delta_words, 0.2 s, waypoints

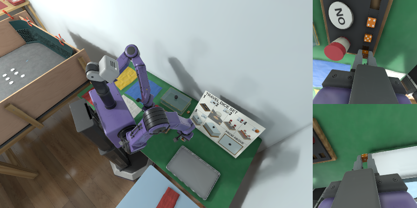R 144 1055 381, 0 100 0, 77 0 -64, 18. L -102 1089 604, -2 100 0, -64 -1 -77, 18. Base. Camera 1146, -4 84 54, 100 4 0

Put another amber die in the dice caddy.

R left 7 away 6 tipaway 0 close 5 L right 4 down 4 near 3 tipaway 0 close 6 B500500500
